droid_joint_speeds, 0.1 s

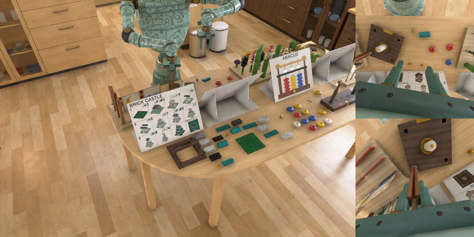R joints 74 13 -83 75 104 -105 104, 503 -50 216, 1 0 -100, 18 98 0, 19. L joints 91 51 -89 119 124 -109 103, 394 208 329, -1 0 -100, 0 100 0, 50. Torso joints 428. Base. Camera 1932 -337 1209, -71 16 -69, 24 97 -2

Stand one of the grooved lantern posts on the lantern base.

[-0.04, -0.03, 0.00, -0.07, -0.06, 0.05, -0.06, 1.00, 0.00, 0.00, 0.00, -0.01, 0.00, 0.00, -0.01, 0.55, 0.000, 0.000, 0.000, 0.00]
